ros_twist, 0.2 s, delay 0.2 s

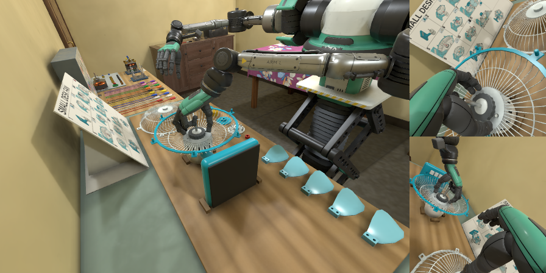R 529 -355 1036, 25 33 -91, 55 72 42, 96, tips 15 -12 123, 21 106 124, 4 106 125, -13 107 122, -28 104 102. L 583 -79 941, 0 0 -100, -83 56 1, 60, tips 15 -9 124, 23 -83 125, 6 -85 125, -10 -40 66, -21 -39 60. Base. Camera 773 372 1246, -36 -74 -57, -87 48 -9

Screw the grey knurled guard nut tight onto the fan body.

right_twist: {linear: {x: 0.000, y: 0.000, z: 0.000}, angular: {x: 0.00, y: 0.00, z: 0.00}}
right_gripper: {position: 0.096}
right_thumb: {thumb_x: 0.000, thumb_y: 0.000, thumb_z: 0.000}
right_index: {index_x: 0.000, index_y: 0.000, index_z: 0.000}
right_middle: {middle_x: 0.000, middle_y: 0.000, middle_z: 0.000}
right_ring: {ring_x: 0.000, ring_y: 0.000, ring_z: 0.000}
right_little: {little_x: 0.000, little_y: 0.000, little_z: 0.000}
left_twist: {linear: {x: 0.000, y: 0.000, z: 0.000}, angular: {x: 0.00, y: 0.00, z: 0.00}}
left_gripper: {position: 0.047}
left_thumb: {thumb_x: 0.000, thumb_y: 0.000, thumb_z: 0.000}
left_index: {index_x: 0.000, index_y: 0.017, index_z: 0.000}
left_middle: {middle_x: 0.000, middle_y: 0.017, middle_z: 0.000}
left_ring: {ring_x: 0.000, ring_y: 0.000, ring_z: 0.000}
left_little: {little_x: 0.000, little_y: 0.000, little_z: 0.000}
cmd_vel: {linear: {x: 0.000, y: 0.000}, angular: {z: 0.00}}
